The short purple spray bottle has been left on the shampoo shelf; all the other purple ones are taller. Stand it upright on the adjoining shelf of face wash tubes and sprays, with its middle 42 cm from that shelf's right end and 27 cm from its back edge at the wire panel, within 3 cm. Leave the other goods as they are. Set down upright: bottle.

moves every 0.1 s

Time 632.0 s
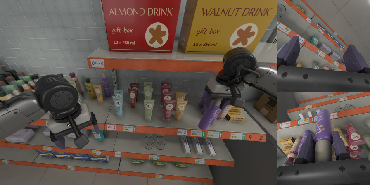C537 R574581333501600500400501510037e636562290 L449586304500600500413500451094e399552241

R512552497
R512552498
R511549500
R510545503
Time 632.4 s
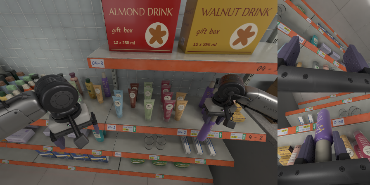C537 R579603332501600500400501510037e641574284 L449586304500600500413500451094e399552241

R509533513500500501500
R507521523
R505510530
R503505531
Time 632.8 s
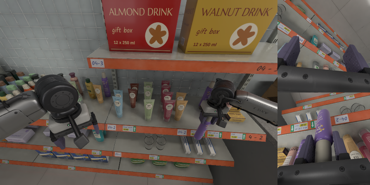C537 R582611340500600500400500510037e641575285 L449586304500600500413500451094e399552241

R502502526
R501500520
R501499515
R501500513
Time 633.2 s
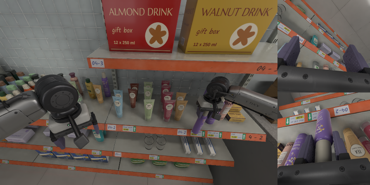C537 R582612350500600500400500510037e637571289 L449586304500600500413500451094e399552241

R501500512
R501499512
R501499513
R501499513
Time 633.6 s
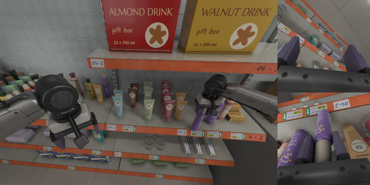C537 R583612356500600500400500510037e635569292 L449586304500600500413500451094e399552241

R502500512
R501500512
R501500513
R501499513
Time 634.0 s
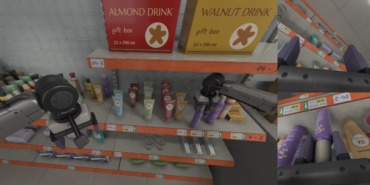C537 R583612361500600500400500510037e632567295 L449586304500600500413500451094e399552241

R501499512
R501500512
R501500512
R501499513
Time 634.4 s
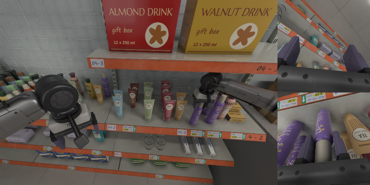C537 R584612366500600500400500509037e629566298 L449586304500600500413500451094e399552241

R501500513
R501500512
R501501509
R501502507
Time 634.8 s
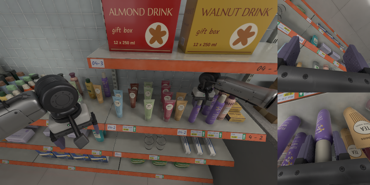C537 R584613371500600500400500510037e626565300 L449586304500600500413500451094e399552241

R500503504
R500504502
hold
hold
hold
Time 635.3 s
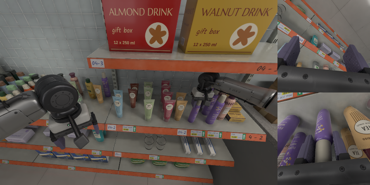C537 R584614372500600500400500510037e626565301 L449586304500600500413500451094e399552241

hold
R500501500500500500519
hold
hold
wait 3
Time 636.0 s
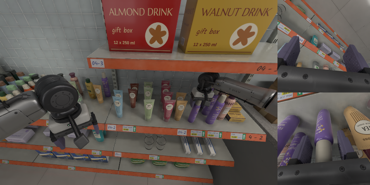C537 R584614372500600500400500510056e626565301 L449586304500600500413500451094e399552241

hold
hold
R500499498
R500497493
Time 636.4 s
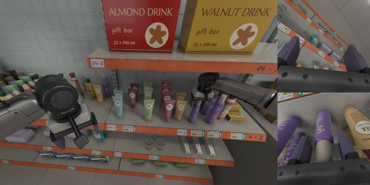C537 R584614371500600500400500510056e626565301 L449586304500600500413500451094e399552241

R499495487
R498496480
R498498474
R497499466
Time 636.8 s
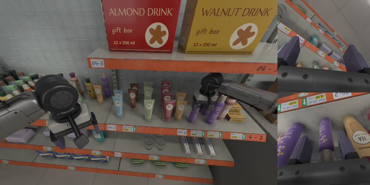C537 R583613362500600501400500510056e631567296 L449586304500600500413500451094e399552241

R496499458
R496500454
R496500453
R497499456
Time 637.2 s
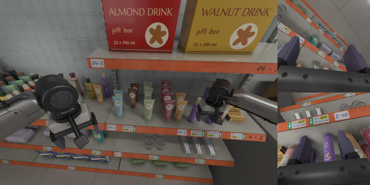C537 R582612345500600501400500510056e639574287 L449586304500600500413500451094e399552241

R497499461
R498499471
R498500482
R499500491
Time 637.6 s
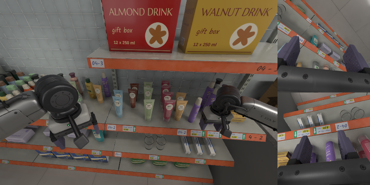C537 R581612331500600501400500510056e644578280 L449586304500600500413500451094e399552241

hold
hold
hold
hold
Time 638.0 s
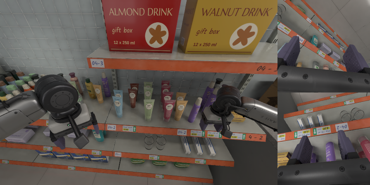C537 R581612331500600500400500510056e644578280 L449586304500600500413500451094e399552241

hold
hold
hold
hold
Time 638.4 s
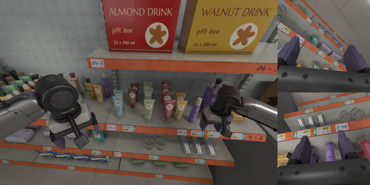C537 R581612331500600500400500510056e644578280 L449586304500600500413500451094e399552241

done
